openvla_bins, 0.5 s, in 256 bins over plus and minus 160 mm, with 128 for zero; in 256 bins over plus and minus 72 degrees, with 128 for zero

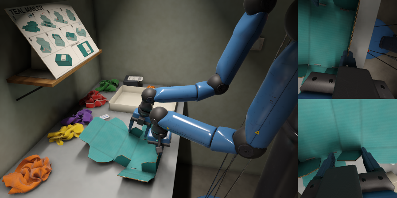R -56 168 1090, -26 82 51, -94 -33 4, 75. L 49 235 952, 4 76 65, 97 12 -20, 3. Base. Camera 1548, 1 -87 -48

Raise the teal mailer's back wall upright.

149 114 115 122 142 103 201 128 128 128 128 128 128 0 128 128 128
